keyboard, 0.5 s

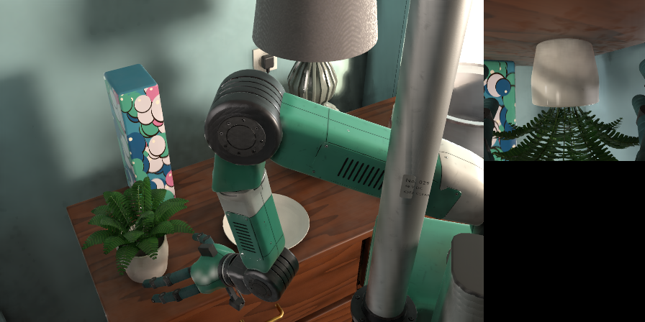R -161 789 711, -72 48 51, -58 0 -82, 126, tips 18 -74 146, 18 73 147, -18 74 147, -18 -74 147. Camera 854, -3 60 80, 100 4 0

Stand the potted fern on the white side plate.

> a37 f8 w21
